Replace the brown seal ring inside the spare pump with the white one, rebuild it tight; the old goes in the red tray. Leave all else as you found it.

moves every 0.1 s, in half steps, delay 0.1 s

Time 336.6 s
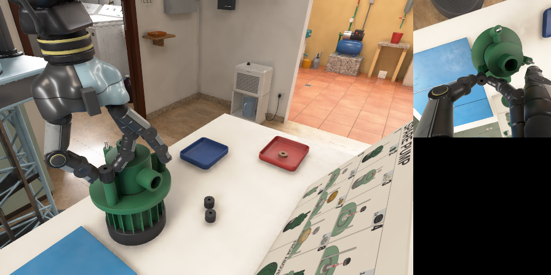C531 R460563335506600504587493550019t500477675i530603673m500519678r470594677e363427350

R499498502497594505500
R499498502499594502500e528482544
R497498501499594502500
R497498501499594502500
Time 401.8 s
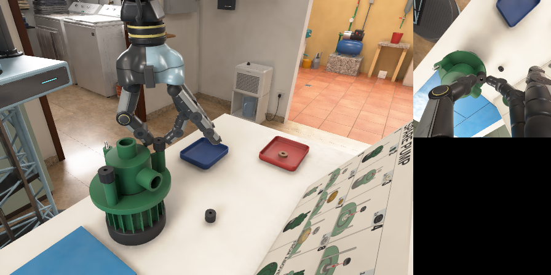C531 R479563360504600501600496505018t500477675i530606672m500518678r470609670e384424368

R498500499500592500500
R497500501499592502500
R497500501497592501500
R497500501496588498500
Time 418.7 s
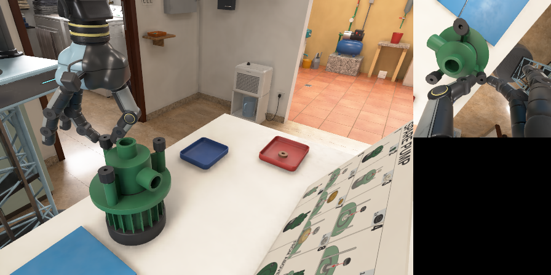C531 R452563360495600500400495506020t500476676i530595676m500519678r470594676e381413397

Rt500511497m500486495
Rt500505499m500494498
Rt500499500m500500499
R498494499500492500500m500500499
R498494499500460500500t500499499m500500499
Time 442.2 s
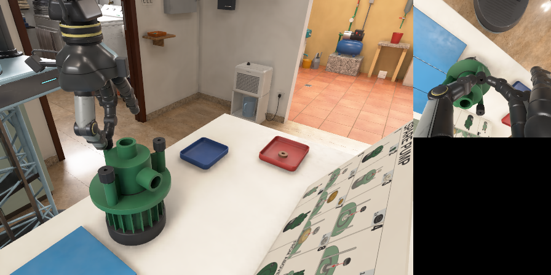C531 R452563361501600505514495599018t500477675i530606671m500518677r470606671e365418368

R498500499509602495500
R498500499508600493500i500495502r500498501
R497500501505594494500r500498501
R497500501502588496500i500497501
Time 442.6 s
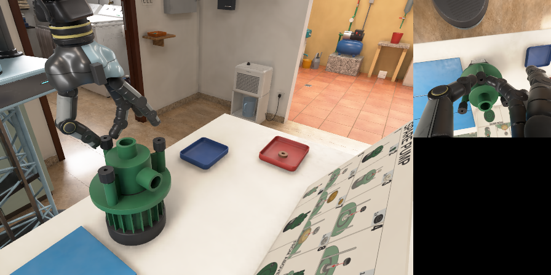C531 R452563360508599507576489563018t500477675i530600674m500518678r470600674e364414375

R499502502500582500500t500510497i500496501m500483493
R499500502500580500500
R499500502500578500500
R499500502500576500500
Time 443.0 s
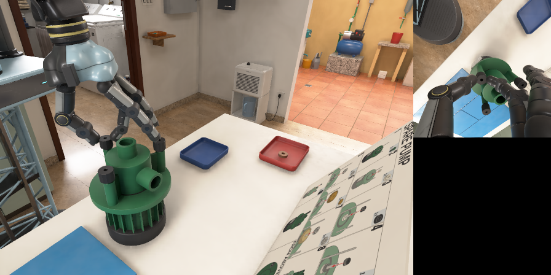C531 R452563360512599501599487507018t500477675i530594676m500518678r470599675e366412385

R499500502499574502500
R499500502499572502500
R499500502497572501500
R499500502498572499500
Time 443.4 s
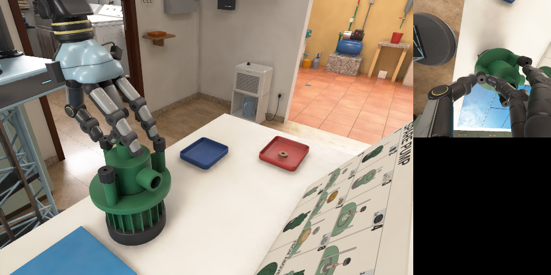C531 R452563360511599495588488455018t500478675i530594676m500519678r470599675e369411392

R499500502500574500500
R500500500500574500500
R500502500499574502500
R500500500499576502500e519504507
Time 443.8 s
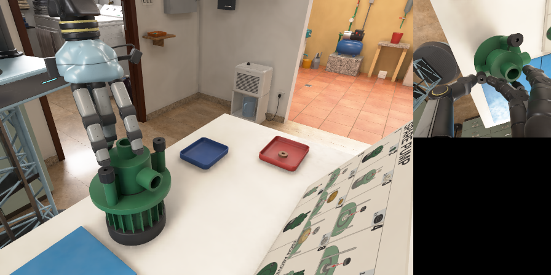C531 R452563360507599490552488416018t500478675i530594676m500519678r470599675e372410396

R500500500499578502500
R500500500498580499500
R500500500498584499500
R500500500500588500500
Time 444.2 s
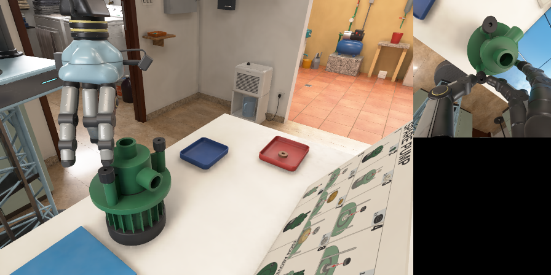C531 R452563361500599488499488401018t500478675i530594676m500519678r470599675e376411398

R498500499505594498500
R498500499509600495500
R496500498508602493500
R497502501505600494500
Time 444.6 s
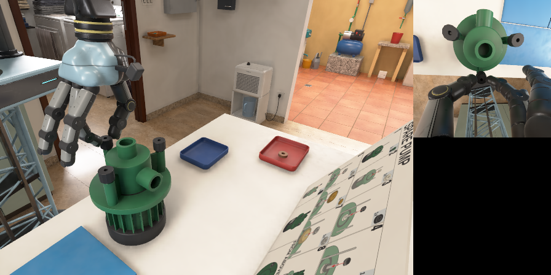C531 R452563360495600493437492423018t500477675i530594676m500519678r470599675e380412399

R497500501502600496500e506502501
R501502498501588498500
R503502495500550500500
R500502496500518500500
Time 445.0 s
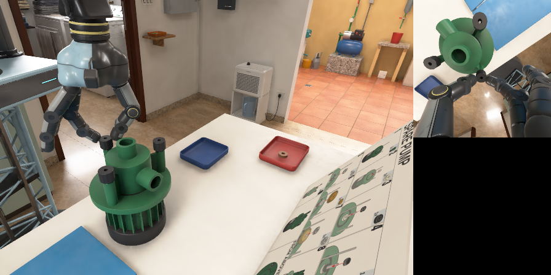C531 R452563361496600499402495481017t500477675i530594676m500517677r470599675e382412400

hold
hold
R501502498500528500500
R501502498500552500500
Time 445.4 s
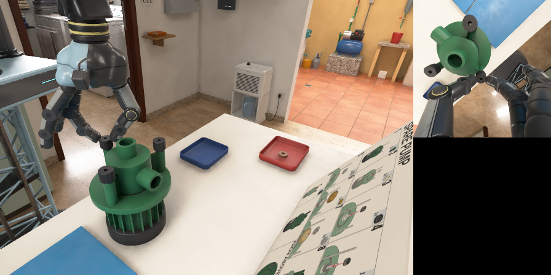C531 R452563361495600500401495489017t500477675i530594676m500517677r470599675e382413400

R501502498500542500500
hold
Rt500509497i500501500m500488496r500499500
Rt500505499i500505498m500494499r500501499
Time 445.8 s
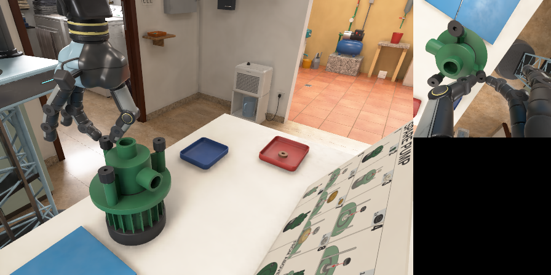C531 R452562361495600501401495514017t500477675i530594676m500517677r470599675e383413401

Rt500503499i500505498m500497499r500503498
Rt500501500i500501500m500498500r500501499
Rt500500499i500496501m500499500r500499501
R499504497500498500500t500499500m500500499
Ri500497501r500499501
Rt500499500m500501500
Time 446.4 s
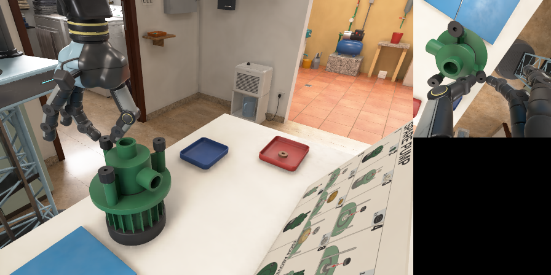C531 R452562361495600501401495514020t500475675i530594676m500518677r470600675e383413401

R500502500498498499500t500497500i500504498m500504500r500503498
R500492500t500492500i500512494m500510501r500511494
R500478500500502500500t500487500i500520489m500515501r500516490
R501456498t500486500i500517490m500514501r500518488
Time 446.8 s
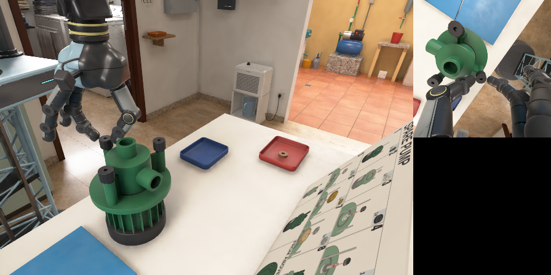C531 R452562361496600500401496514027t500472675i530598674m500523677r470603673e382413401

R499436497t500488500i500517489m500512500r500514489
R496410498t500489500i500512491m500511500r500510492
R495392497499500497500t500489500i500509493m500511500r500506495
R492388494500500496500t500488500m500511500
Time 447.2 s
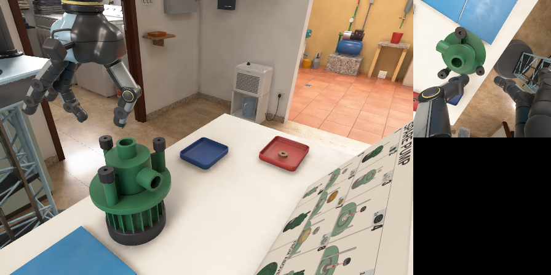C531 R451549360496600501401496515057t500458676i530620661m500538678r470621660e374409404

R490396493500498496500i500503498m500509500r500501499
R492420494t500496500
R494444495499500497500
R497472496r500502498
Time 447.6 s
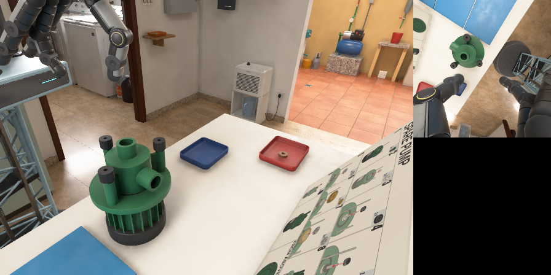C531 R449528359499600500401499514079t500447676i530625656m500549678r470623658e361406410

R498490499
R500500500
hold
hold
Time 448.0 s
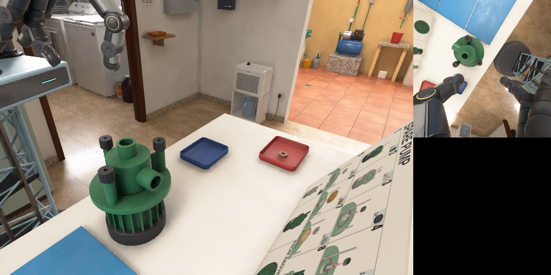C531 R449524359500600500401500515080t500448676i530625657m500550678r470623659e358406411

hold
hold
hold
hold
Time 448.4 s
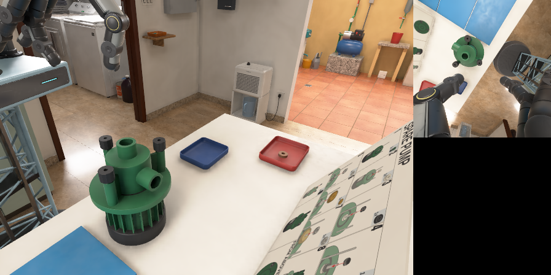C531 R449524359500600500401500515080t500448676i530625657m500550678r470623659e358406411

hold
hold
hold
hold
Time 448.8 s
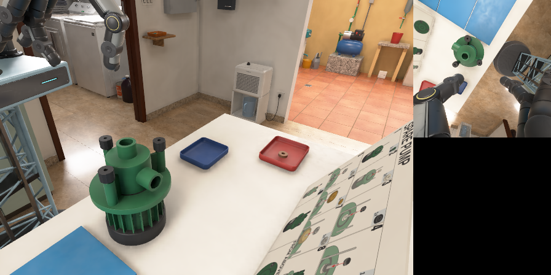C531 R449524359500600500401500515080t500448676i530625657m500550678r470623659e358406411

done
